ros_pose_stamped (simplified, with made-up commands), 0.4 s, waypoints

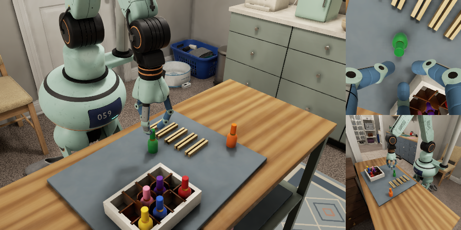R 391 -62 123, 1 -1 -100, 100 -1 1, 28, tips 0 -22 146, 19 11 147, -19 11 147. Base. Camera 880 -487 586, -58 60 -55, 71 70 1
pose: {position: {x: 0.3913, y: -0.0624, z: 0.1235}, orientation: {x: 0.710, y: 0.704, z: -0.002, w: 0.008}}
gripper: {position: 0.0278}
thumb: {thumb_x: 0.0000, thumb_y: -0.0217, thumb_z: 0.1465}
index: {index_x: 0.0188, index_y: 0.0105, index_z: 0.1469}
middle: {middle_x: -0.0192, middle_y: 0.0114, middle_z: 0.1465}
base: {forward: 0.0000, left: 0.0000, turn_left: 0.000}

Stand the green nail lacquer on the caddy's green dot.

pose: {position: {x: 0.3748, y: -0.0453, z: 0.1090}, orientation: {x: 0.701, y: 0.714, z: -0.002, w: 0.003}}
gripper: {position: 0.0281}
thumb: {thumb_x: 0.0000, thumb_y: -0.0218, thumb_z: 0.1465}
index: {index_x: 0.0192, index_y: 0.0106, index_z: 0.1470}
middle: {middle_x: -0.0194, middle_y: 0.0114, middle_z: 0.1465}
base: {forward: 0.0001, left: 0.0001, turn_left: 0.000}
